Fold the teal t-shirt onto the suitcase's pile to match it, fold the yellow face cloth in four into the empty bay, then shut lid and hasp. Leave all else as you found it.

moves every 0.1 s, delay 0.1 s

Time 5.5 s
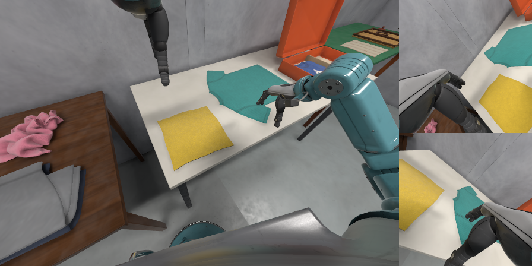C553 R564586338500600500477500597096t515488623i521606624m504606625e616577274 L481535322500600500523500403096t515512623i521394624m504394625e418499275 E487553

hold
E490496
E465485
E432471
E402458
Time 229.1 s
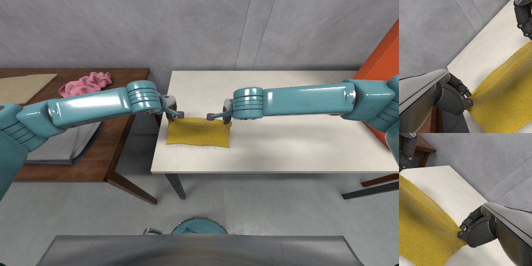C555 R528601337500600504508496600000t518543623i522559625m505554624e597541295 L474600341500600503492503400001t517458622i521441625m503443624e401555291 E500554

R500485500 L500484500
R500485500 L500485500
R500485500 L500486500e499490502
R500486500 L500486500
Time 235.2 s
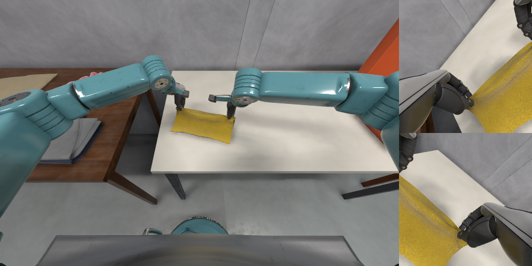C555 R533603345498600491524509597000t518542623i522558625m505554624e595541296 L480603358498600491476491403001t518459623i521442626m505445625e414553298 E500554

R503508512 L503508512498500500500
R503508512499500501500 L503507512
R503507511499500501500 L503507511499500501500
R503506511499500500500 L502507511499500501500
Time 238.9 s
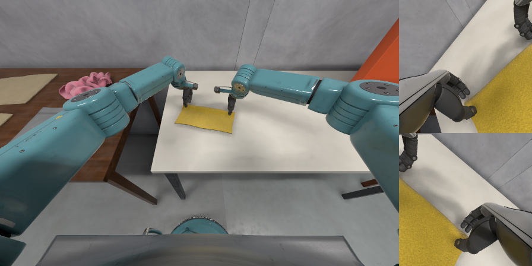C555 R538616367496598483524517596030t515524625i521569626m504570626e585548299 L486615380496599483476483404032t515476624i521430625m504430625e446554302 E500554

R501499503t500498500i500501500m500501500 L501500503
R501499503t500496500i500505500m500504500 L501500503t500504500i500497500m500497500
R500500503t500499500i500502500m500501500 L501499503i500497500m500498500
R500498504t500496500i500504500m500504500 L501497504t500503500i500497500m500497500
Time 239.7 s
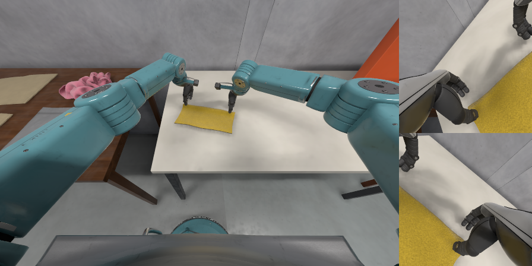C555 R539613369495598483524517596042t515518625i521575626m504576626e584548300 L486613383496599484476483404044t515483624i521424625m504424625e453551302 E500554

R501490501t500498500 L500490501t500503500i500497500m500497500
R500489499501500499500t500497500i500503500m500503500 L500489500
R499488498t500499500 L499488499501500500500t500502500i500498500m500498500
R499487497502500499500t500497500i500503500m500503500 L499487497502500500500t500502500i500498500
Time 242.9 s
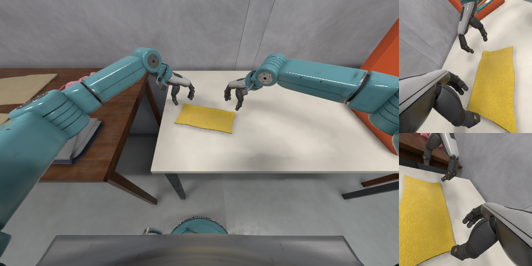C555 R538602364499600497454502589058t515511625i522583626m504583626e601542293 L483602368499600497417498445058t515490624i521417625m504417625e421555300 E500554

R501503499501485501500 L498503493501515499500m500499500
R501503498501485501500 L498504492501515499500
R500503498501485500500 L498503492500515499500
R500503499501486500500 L498503493500515499500
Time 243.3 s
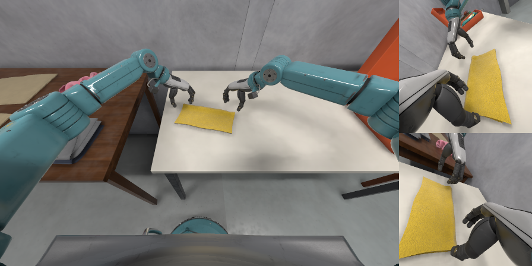C555 R538603363498600499435500576058t515510625i522583626m504583626e602544292 L482603365500600498406500465058t515490624i521417625m504416625e421556299 E500554

R499504498501486501500m500501500 L498503493500515499500t500501500i500499500
R500503499501486501500 L498503493500515500500
R500503499501486500500 L498503493500514500500
R500503499501487500500 L499503493500513499500
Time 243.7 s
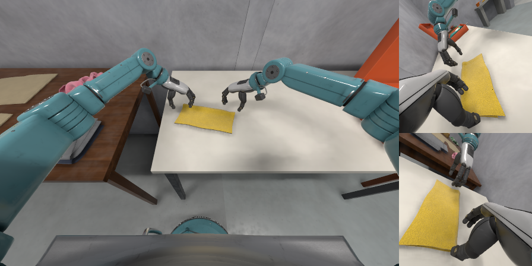C555 R538604363498600500421498561059t515510625i522583626m504584626e601547292 L481604362501600499401501486059t515490624i521416625m504416625e423557300 E500554

R500503498500487500500 L499503493500512499500
R500503499500488501500e495502502 L498503494501512499500
R500502499501489501500i500501500 L498502494501512499500
R501502499501489500500 L499502495500511500500
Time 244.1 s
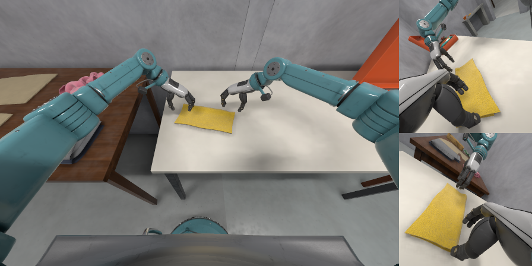C555 R538605362497600500411497545059t515510625i522583626m504584626e599549293 L480605359503600499400503504059t515490624i521416625m504416625e425557300 E500554

R500502499500490500500 L499502495500510500500
R500502500500491500500 L499502495500509500500
R500502499501492500500 L498502496500508499500
R500502499501493500500 L499501497500507500500
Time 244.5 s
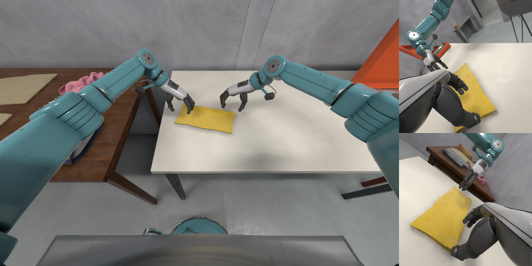C555 R538606362497600501405497532059t515510625i522584626m504584626e596551294 L480606357503600499402503519059t515490624i521416625m504416625e428557301 E500554

R500501499500494500500 L500501497500506500500
hold
R500500500
hold
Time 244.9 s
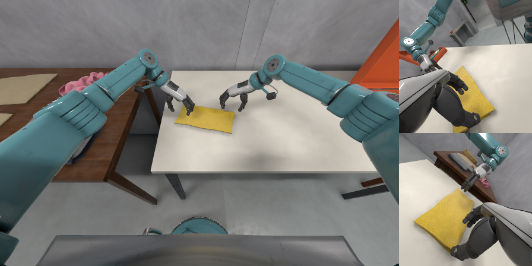C555 R538607361497600501403496526059t515510625i522584626m504584626e595552295 L480607356504600499403504525059t515490624i521416625m504416625e430556301 E500554

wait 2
R496500501 L504500499
R492500502 L509500498
R490500503 L513501497501500500500
R488500504 L515501497
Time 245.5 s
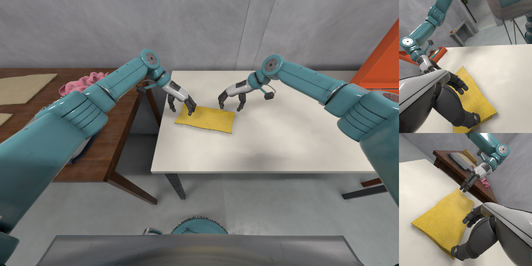C555 R536607362497600501403497526059t515510625i522584626m504584626e593552295 L482607356503600499403503525059t515490624i521416625m504416625e431556301 E500554

R487501504499500501500 L517501496
R486501504 L518501496
R485502504499500500500 L519502496501500500500e505499501
R484502504 L519502496
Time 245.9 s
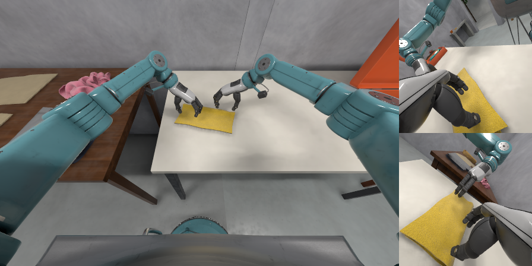C555 R530607364496600499403496526059t515510625i522584626m504584626e587552298 L491607354503600500403503525059t515490624i521416625m504416625e434557301 E500554

R485502504499500500500 L518502496501500499500
R486502505 L518502497501500499500
R486503504499500500500 L518503497
R486504503499500500500 L517503496501500500500
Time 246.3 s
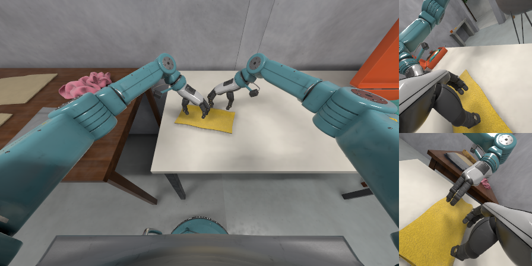C555 R523608366496600498403497526059t515510625i522584626m504584626e580553300 L499608352504600502403503526059t515490624i521416625m504416625e437558301 E500554

R488504503 L514504496502500500500
R489504503499500501500 L513504497
R491504503 L511504498501500499500
R492505503 L509504498
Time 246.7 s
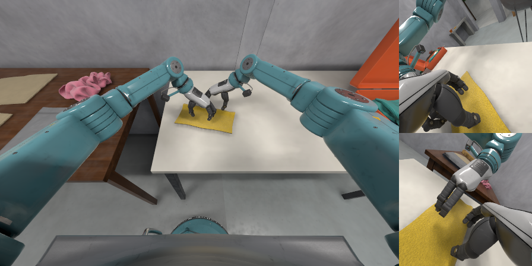C555 R519610367495600496403496526059t515510625i522584626m504584626e575553301 L504610351504600504403503526059t515490624i521416625m504416625e439559301 E500554

R493505502 L507505498
R494506502 L506507498
R495507502 L505508499
R495508501 L505508499
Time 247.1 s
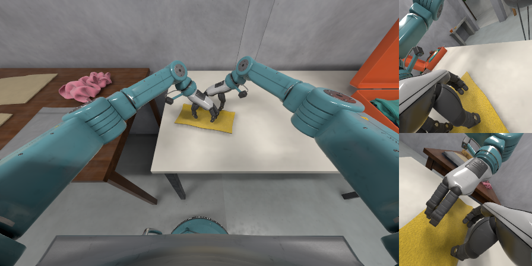C555 R516612368495600496403496526059t515510625i522584626m504584626e570554302 L507612350505600504403504526059t515490624i521416625m504416625e441560301 E500554

R496508501 L504507499
R497508501 L503507499
R498507501 L502507500
R498507500 L501507500
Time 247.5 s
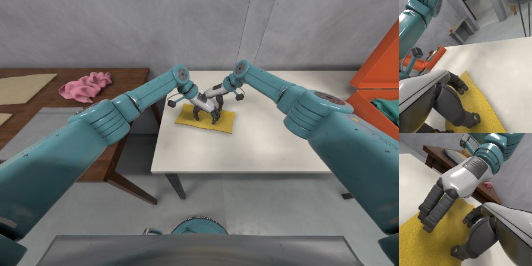C555 R515615368495600496403496526059t515510625i522584626m504584626e566556302 L508615350505600504403504526059t515490624i521416625m504416625e443561300 E500554

R499506500 L501506500
R499505500 L500505500
L500503500
R500502500
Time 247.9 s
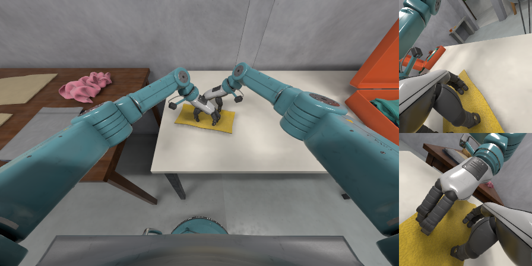C555 R514617368495600496403496526060t515509625i522584626m504584626e564557301 L508617350505600504403504526060t515491624i521416625m504416625e444562300 E500554

Rt501500500
hold
Lt500500501
R500502500500500499500 L500502500500500501500i500499500
Rm500501500 L500502500500500502500
R500502500500500499500
Rm500501500 L500502500
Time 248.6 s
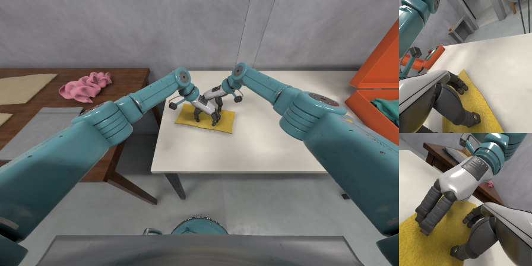C555 R514617368496600497403497526060t515509624i522584626m504584625e564557302 L508618350503600504403502526059t515490625i521416625m504416625e445562300 E500554

hold
Rt500502500i499498500m500498500 Lt500499499i500502500m500501500
Rt500509500i499495500m500497500 Lt500496499i500504500m500502500
Rt501518498i499489499m500494499 Lt501484498i500511499m500506499
Rt501524496i500485498m500492498 Lt502473496i499518498m500510499
Rt501517497m500492499 Lt502479497m500509499
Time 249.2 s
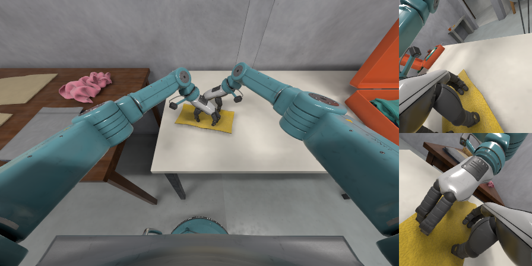C555 R514617368496600497403497526049t515516624i521579625m504581625e564557302 L508618350503600504403502526052t515486624i521420625m504418625e445562300 E500554

R500502500t500506499m500493500 Lt501490499i500509499m500508500
Rt500499501i500498500 Lt500499500
Rt499495502i500502501m500499501 Lt500505501i500499500m500501500
Rt499489502i500507501m500503501 Lt499512502i500492502m500495501
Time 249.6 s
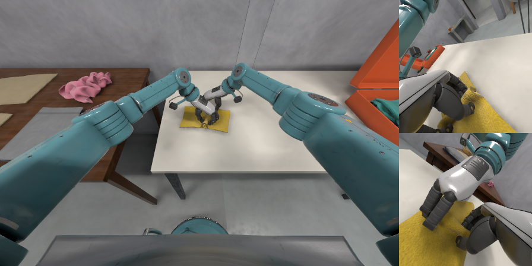C555 R514618368496600497403497526025t516531622i521568624m504573624e563557301 L508618350503600504403502526021t516468622i521434624m504429624e445562300 E500554

Rt499486502i500510501m500505501 Lt499516502i500489502m500493501
Rt499487501i500509501m500506501 Lt499514502i501489501m500493501
Rt499489501i500507501m500505501 Lt500511501i501491500m500494501
Rt500491500m500504500 Lt500508500
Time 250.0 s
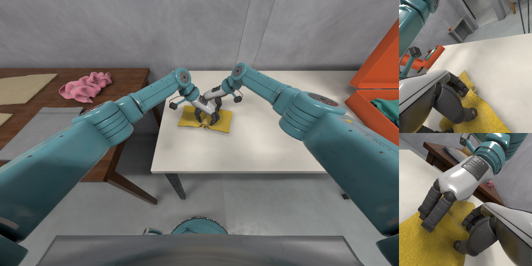C555 R514618368496600497403497526042t515520624i521577625m504576625e563557302 L508618350503600504403502526042t515481624i521425625m504423625e445562300 E500554

Rt500493500m500503500 Lt500507500i500496500m501497500
Rt500499500i500498500m500499500 Lt500501500i500501500m501501500
Rt500509500i500495500m500497500 Lt501490500i500504500m500503500
Rt501521497i500488498m500494499 Lt502477497i499512499m500507499
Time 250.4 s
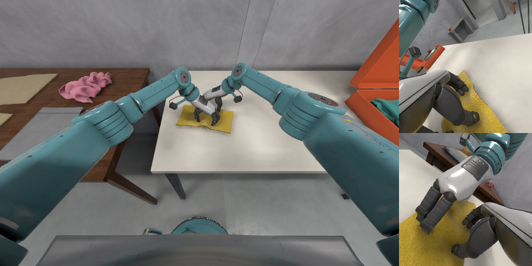C555 R514618368496600497403497526051t515514624i521580626m504579625e563557302 L508618350503600504403502526052t515487624i521420625m504420625e445562300 E500554

Rt502531493i500482496m500490498 Lt503466491i499520496m500511497
Rt502527492i500483496m500490498 Lt503468490i499521495m500512497
Rt501512497i500492498m500493499 Lt501484495i500513497m500509499
Rt500500501i500498500m500496500 Lt500498501i500504500m500504501
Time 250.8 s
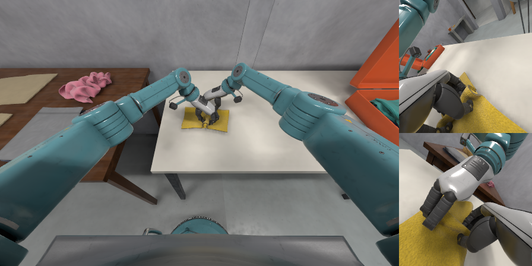C555 R514618368496600497403497526012t517540620i521564623m504570623e563557301 L508618350503600504403502526011t516459619i520436623m504431623e445562300 E500554

Rt499497502i500499501m500498501 Lt500501501i500502500
Rt499494502i500501501m500500501 Lt500505502i500500501m500500501
Rt499488503i500505501m500503501 Lt499512503i501495502m500497501
Rt499485503i500508501m500505501 Lt499516503i501492502m500495501
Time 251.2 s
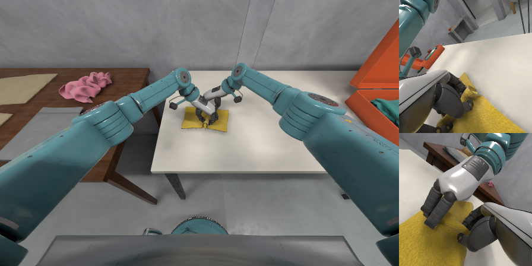C555 R514618368496600497403497526014t516537621i521564624m504568624e563557301 L508618350503600504403502526013t516462621i520436624m504433624e445562300 E500554

Rt499486502i500508501 Lt499515502i501492501m500494501
Rt499488501i500506501m500504501 Lt499512501i500493500
Rt499491501i500504501m500503501 Lt500509501i500495500m500496500
Rt499493501i500503501m500503501 Li500496500
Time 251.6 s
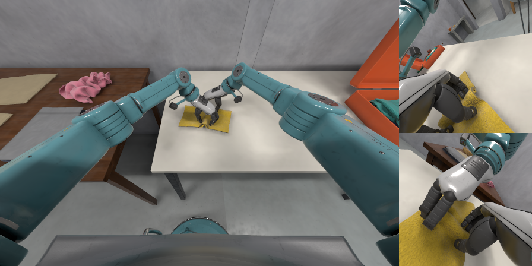C555 R514618368496600497403497526034t515523624i521572625m504572625e564557302 L508618350503600504403502526034t515478624i521429625m504428625e445562300 E500554

Rt500499500i500499500m500499500 Lt500500501i500500501m500501500
Rt501509499i500494499m500498500 Lt501492499i500502500m500502500
Rt502520496i499488497m500494498 Lt502479496i500511498m500506499
Rt502529492i499483495m500491497 Lt503468490i499519495m500511497
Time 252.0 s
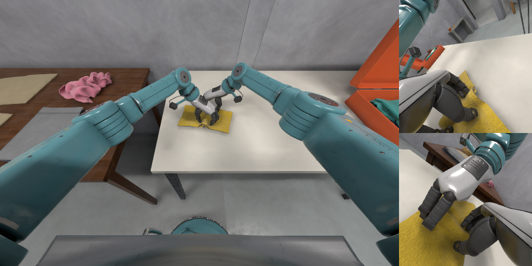C555 R514618368496600497403497526033t515523624i521570625m504572625e563557302 L508618350503600504403502526035t515477624i521428625m504428625e445562300 E500554

Rt502528490i499483495m500490497 Lt503468488i499521494m500512497
Rt501516494i500489497 Lt502482493i500513496m500509498
Rt500507498i500493499m500496500 Lt501491497i500508498m500505499
Rt500506499i500494499 Lt501494499i500506499m500504500
Rt500503500i500495500m500498501 Lt500498500i500504500m500503500
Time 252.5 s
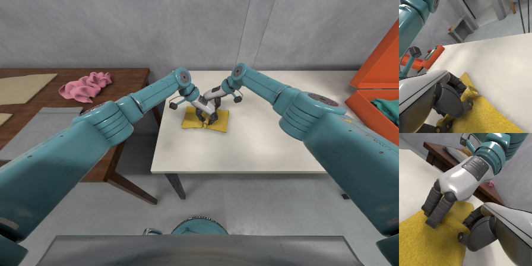C555 R514618368496600497403497526008t517539621i521562624m504563624e564557301 L508618350503600504403502526009t516461621i521438624m504436624e445562300 E500554

Rt500505499i500494499m500497500 Lt500497500
Rt500503499i500495499 Lt500498500i500503499
Rt500508498i500492498m500495499 Lt500492498i500506498m500505499
hold
Rt501517493i499486495m500493498 Lt502483493i499512496m501508497
Rt502524489i499482492m500490496 Lt503475488i499518493m501511495
Rt503531483i499477489m501488495 Lt504469483i499523490m501513494
Rt503532482i499476489m501488495 Lt504468482m500513494
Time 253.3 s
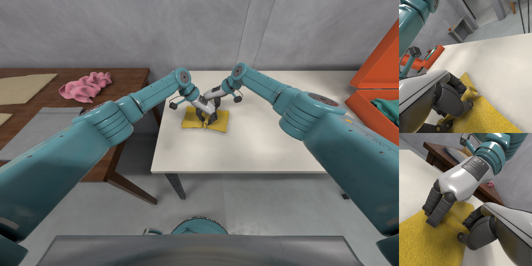C555 R514618368496600497403497526005t517540622i521560624m504560624e563557301 L508618350503600504403502526006t516460622i521440624m504439624e445562300 E500554

Rt504532482i499475489m501488495 Li499524489
Ri499475488m500488495 Lt504468482m500513494
Rt503533482i498474488m500487495
Rt503534481m500487494 Lt504467482i498525489
Ri499473487m501487494
Rm501486494 Lt504467481m501514494
Li497525488
Lt504466481
Ri500472487 Li497526488m502514494
Rt504535480
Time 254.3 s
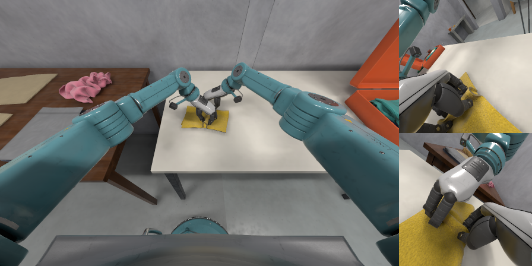C555 R514618368496600497403497526003t517540622i520560625m504558625e564557302 L508618350503600504403502526004t516459622i521440625m503440625e445562300 E500554

R501500501 L500500500
R501498500m501486493 L500498500t505465480i498527487m501515493
R501496500i499472486 L500495500
R501493501 L500493500
